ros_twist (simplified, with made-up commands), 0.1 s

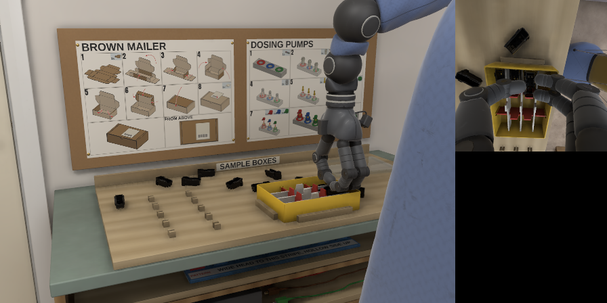R 569 -157 57, 0 1 -100, -100 6 1, 14, tips 0 -21 160, 15 15 160, -15 15 160. Base. Camera -125 426 364, 88 -41 -25, -42 -91 -1

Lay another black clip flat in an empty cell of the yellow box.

twist: {linear: {x: -0.001, y: 0.000, z: 0.021}, angular: {x: 0.00, y: 0.00, z: 0.00}}
gripper: {position: 0.016}
thumb: {thumb_x: 0.000, thumb_y: -0.020, thumb_z: 0.002}
index: {index_x: 0.000, index_y: 0.024, index_z: 0.005}
middle: {middle_x: 0.000, middle_y: 0.024, middle_z: 0.005}
cmd_vel: {linear: {x: 0.000, y: 0.000}, angular: {z: 0.00}}
